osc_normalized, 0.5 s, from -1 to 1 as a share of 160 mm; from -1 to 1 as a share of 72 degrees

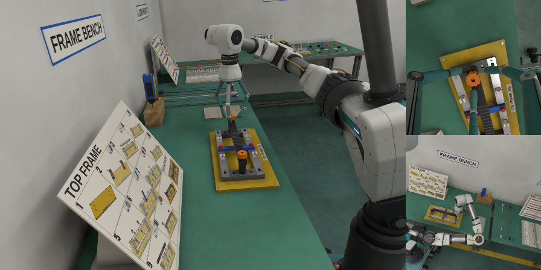R 451 -316 83, 0 0 -100, -78 63 0, 50, tips 0 -32 200, 28 16 199, -27 16 199. Base. Camera 447 649 510, 11 -88 -46, -99 -8 -7

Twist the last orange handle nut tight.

[-0.008, 0.020, 0.162, 0.005, -0.004, 0.007, -0.04, 0.000, -0.143, 0.000, 0.121, 0.071, 0.006, -0.120, 0.066, 0.005, 0.000, 0.000, 0.000]
